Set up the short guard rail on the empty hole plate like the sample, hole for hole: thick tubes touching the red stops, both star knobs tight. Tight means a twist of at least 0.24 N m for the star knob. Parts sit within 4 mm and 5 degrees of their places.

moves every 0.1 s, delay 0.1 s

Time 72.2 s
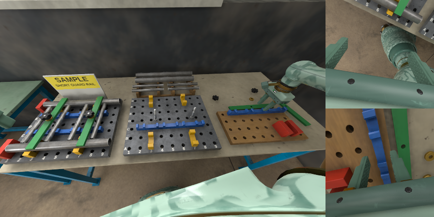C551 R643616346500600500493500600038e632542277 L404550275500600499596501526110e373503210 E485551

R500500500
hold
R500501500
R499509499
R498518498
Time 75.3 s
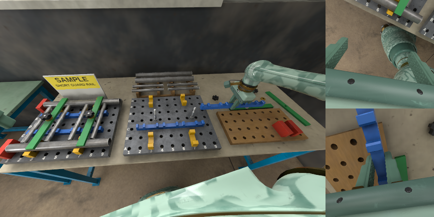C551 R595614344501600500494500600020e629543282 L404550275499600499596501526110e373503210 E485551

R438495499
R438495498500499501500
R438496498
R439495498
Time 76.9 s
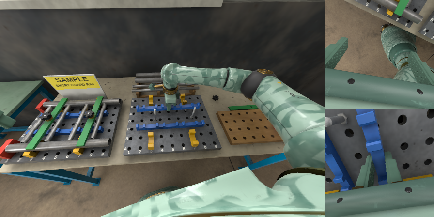C551 R512616343499600501493499600020e579553317 L404550275500600499596501526110e373503210 E485551

hold
hold
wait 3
R501497499
hold
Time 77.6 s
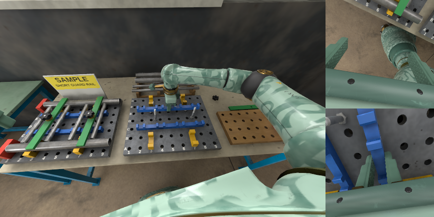C551 R512616343499600501493499600020e579554317 L404550275500600499596501526110e373503210 E485551

hold
R500498499
hold
R500499499
R500501500500501497500
R500503501499501495500
R500505501
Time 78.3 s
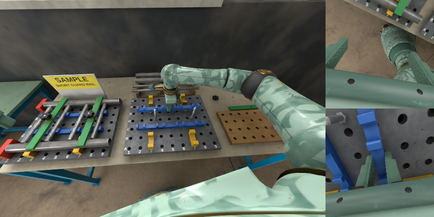C551 R512617343501600501493500600020e579554317 L404550275500600499596501526110e373503210 E485551

R500506500499500499500
R501507499
R501507499
R501507500
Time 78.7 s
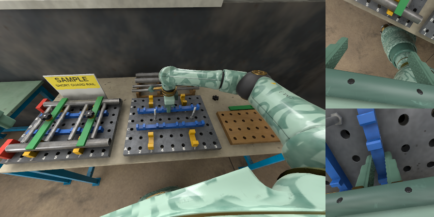C551 R512620343504600499494501600020e576555317 L404550275500600499596501526110e373503210 E485551

R501506500
R500503499
hold
hold
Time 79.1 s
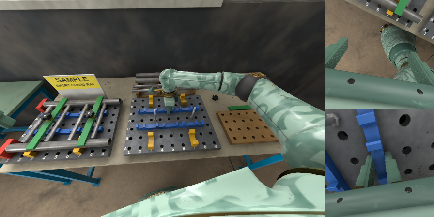C551 R512622344503600499494501600020e576556317 L404550275500600499596501526110e373503210 E485551

R500504499500500499512
hold
hold
hold
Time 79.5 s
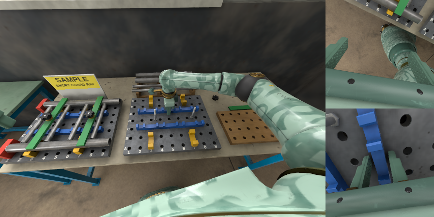C551 R512623344504600500494501600032e576557317 L404550275500600499596501526110e373503210 E485551

hold
hold
hold
R501485500500500500508
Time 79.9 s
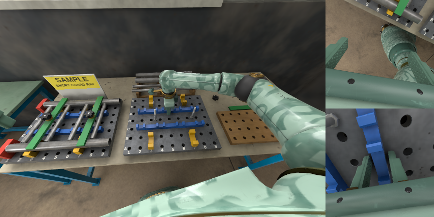C551 R512623343504600499494501600032e576557317 L404550275500600499596501526110e373503210 E485551

R502469499500501500500
R508457498500503500500
R518451497500505500500
R534455494500509500500
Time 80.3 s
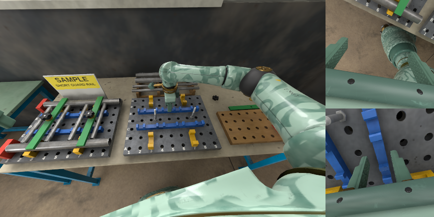C551 R513612343504600500496501600040e579550318 L404550275500600499596501526110e373503210 E485551

R548467491499513500500
R558480490499516500500
R562491489499518500500
R564499488499518500500
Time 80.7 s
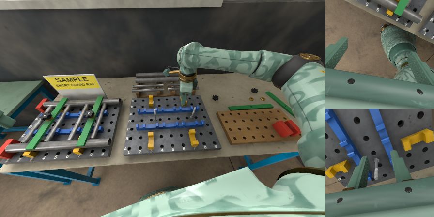C551 R532597340503600500513500599040e597540313 L404550275500600499596500526110e373503210 E485551

R564503489499518500500
R564505489500518500500
R564505488500518500500
R563505488499518500500
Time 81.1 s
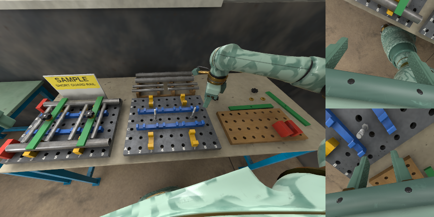C551 R559597335502600499540500592040e619539296 L404550275500600499596500526110e373503210 E485551

R563505489499518500500
R563505489500518499500
R562504489500518499500
R562504489500517500500
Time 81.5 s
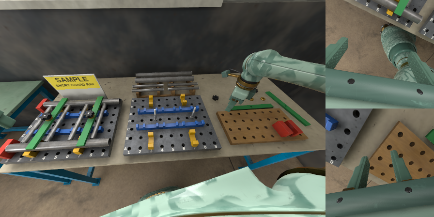C551 R587600330501600498563501578040e632537276 L404550275500600499596500526110e373503210 E485551

R562505489500517500500
R561504489501517499500e510497466
R562504489501518499500e507499468
R562504489500518500500
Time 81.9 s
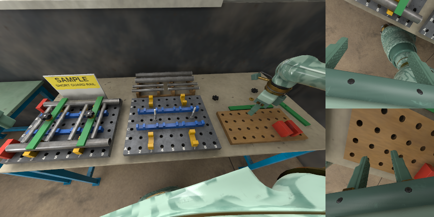C551 R614602325500600499581501558040e638535259 L404550275500600499596500526110e373503210 E485551

R562505489500517500500
R561505489500517500500
R561504489501518499500
R560504489501517499500e501503497
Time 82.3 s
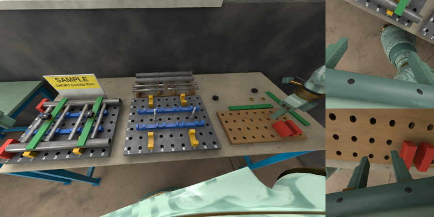C551 R641604320499600499594501535040e639534250 L404550275500600499596500526110e373503210 E485551

R557506490500516499500e500505503
R547511492500513499500
R536515495501510499500
R520517498501506499500
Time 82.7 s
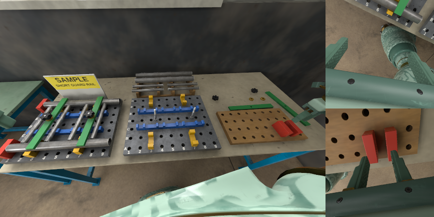C551 R665607316499600499599501512040e639536251 L404550275500600499596501526110e373503210 E485551

R507516500
R500510500
R499503500
hold
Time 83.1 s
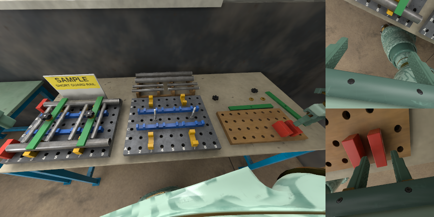C551 R670614315500600500600500506040e639536254 L404550275500600499596501526110e373503210 E485551

hold
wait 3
R499500501
hold
hold
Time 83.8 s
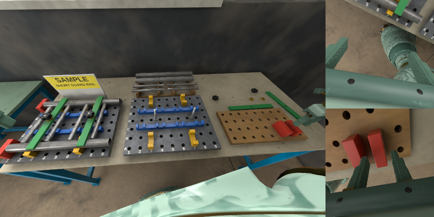C551 R670614315500600500600500506040e639536254 L404550275500600499596501526110e373503210 E485551

hold
R500507499
R499515499500501500500
R499518500
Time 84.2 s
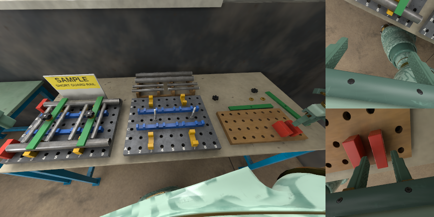C551 R670615315500600500600500506040e639536254 L404550275500600499596501526110e373503210 E485551

R499517501
R500515500
R501512499
R500506500
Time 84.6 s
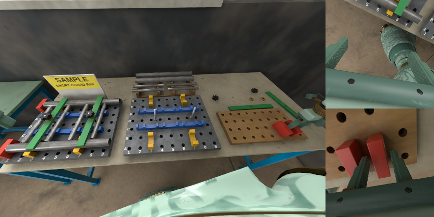C551 R670623315500600500600500506040e638537258 L404550275500600499596501526110e373503210 E485551

hold
hold
R500499499500500500460
hold
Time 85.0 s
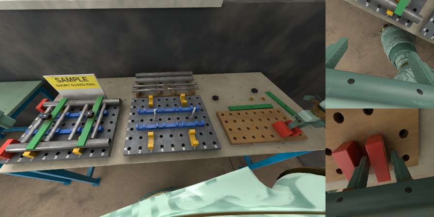C551 R670624315500600500600500505040e638538258 L404550275500600499596501526110e373503210 E485551

R500500500
hold
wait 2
R500490500
R500478500
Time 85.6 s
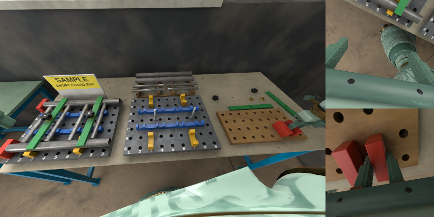C551 R670624315500600500600500506024e638538258 L404550275500600499596501526110e373503210 E485551

R498462500
R494452500
R484445500e502495478
R472445500e502496480
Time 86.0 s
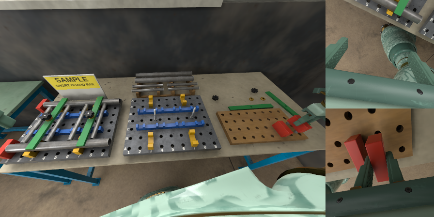C551 R668611315500600500600500506024e639535252 L404550275499600499596501526110e373503210 E485551

R459454500
R448465500
R441478499
R437487498e500496495
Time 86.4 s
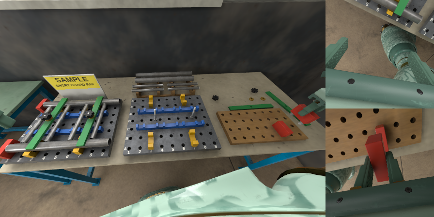C551 R652592315501600500600499505024e639532244 L404550275499600499596501526110e373503210 E485551

R435494498e500499500
R436498498e500499506
R435501497e500500512
R435502496
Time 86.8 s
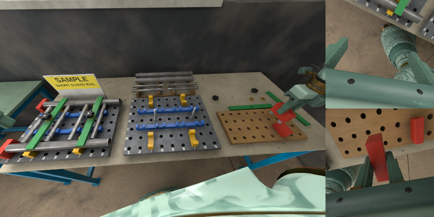C551 R625589315501600500600499505024e639531244 L404550275499600499596501526110e373503210 E485551

R436502496
R436503496
R435503495
R435502495
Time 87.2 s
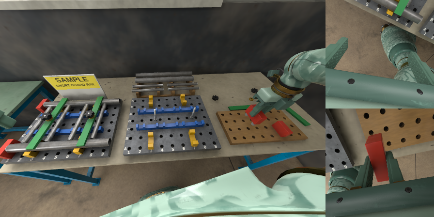C551 R597591313501600500600499505024e638532255 L404550275499600499596501526110e373503210 E485551

R435502494
R435502494500499502500
R435502494e472516556
R436502493500500501500e464513558
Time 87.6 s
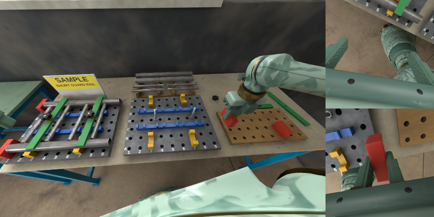C551 R569593311500600500600500506024e632538276 L404550275499600499596501526110e373503210 E485551

R437502493
R436502492
R436501491
R436501491
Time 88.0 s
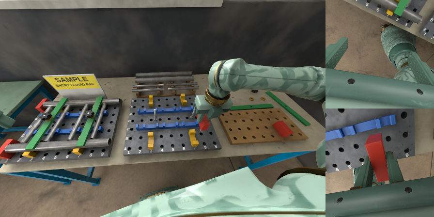C551 R542595308500600500600500506024e613543301 L404550275499600499596501526110e373503210 E485551

R437502491
R436502490
R436501490e434505520
R437501490
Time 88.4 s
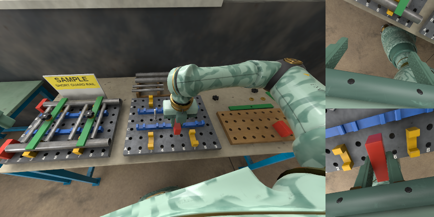C551 R514597305501600500600499506024e585544317 L404550275499600499596501526110e373503210 E485551

R438502489
R438502489500500501500
R439503489e441507495
R443507489
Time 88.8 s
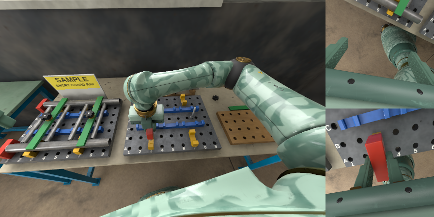C551 R487600301501600500600499506024e556546320 L404550275499600499596501526110e373503210 E485551

R455513490
R467518492
R482518496
R494514499
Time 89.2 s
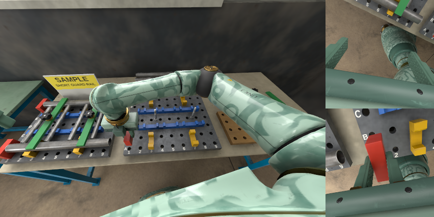C551 R467606297501600500600499506024e537551316 L404550275500600499596501526110e374503210 E485551

R499508500
hold
hold
hold
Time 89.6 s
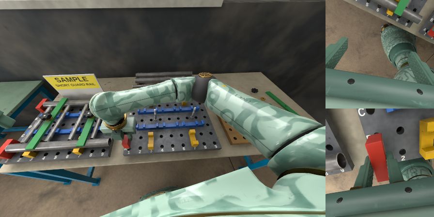C551 R465611297500600501600500506024e535554314 L404550275500600499596501526110e373503210 E485551

hold
hold
R502498499
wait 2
R500497500
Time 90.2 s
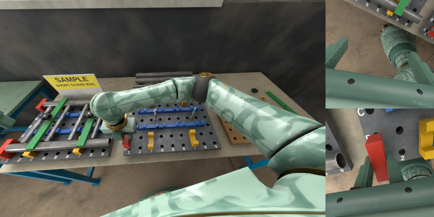C551 R465611297500600501600500506024e536554314 L404550275500600499596501526110e373503210 E485551

hold
R500498499
R500501499
R500504498501499500500
R500505499
